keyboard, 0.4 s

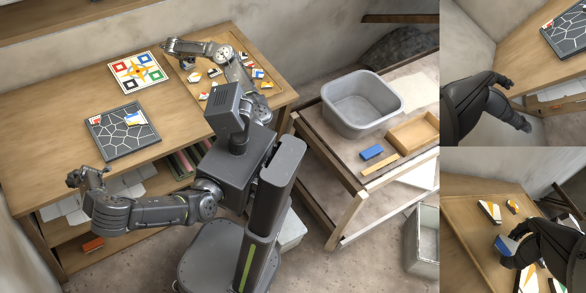R -75 1455 1558, 0 100 0, 65 0 76, 37, tips 13 14 105, 20 61 105, 5 65 105, -8 34 51, -18 33 47. L -415 1381 823, 0 100 1, 78 0 -63, 79, tips 13 7 104, 20 -85 106, 5 -85 105, -8 -34 55, -18 -33 50. Base. Camera 1492, 5 80 59, 100 -6 0

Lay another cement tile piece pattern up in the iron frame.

R> a20 r23 s22 q13 x15 thumb 0 6 -2 index -1 -3 0 middle 0 -3 -1 ring 0 0 -3 little 0 0 -3 L> x1
